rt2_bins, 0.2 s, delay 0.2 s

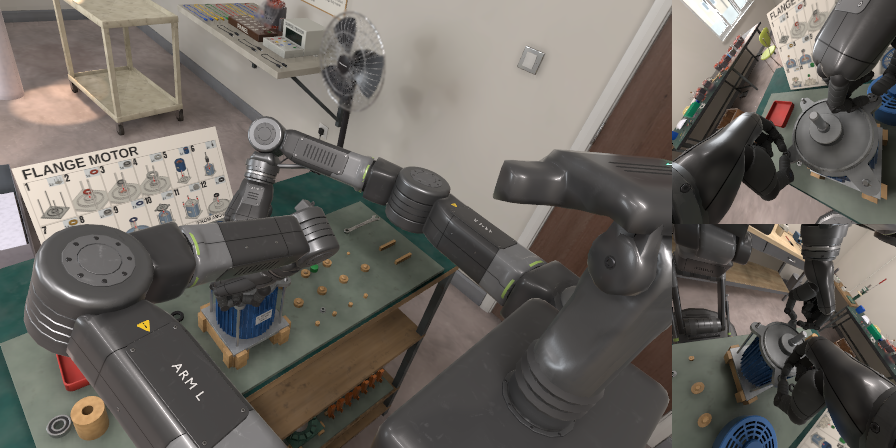R 533 -45 1045, -1 1 -100, -63 77 1, 1, tips 17 35 106, 19 56 108, 6 45 63, -10 43 56, -22 42 51. L 430 54 1045, 0 0 -100, -72 -69 0, 0, tips 17 -35 106, 19 -56 108, 7 -45 63, -10 -43 56, -22 -42 51. Base. Camera -4 337 1664, 52 -59 -62, -64 -75 17

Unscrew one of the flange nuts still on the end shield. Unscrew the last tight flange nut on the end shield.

0 128 127 129 128 127 50 241 128 127 128 128 129 128 128 128 128 128 128 128 128 128 128 129 127 128 128 129 50 242 128 130 129 128 126 128 128 128 128 128 128 128 128 128 128 128 128 128
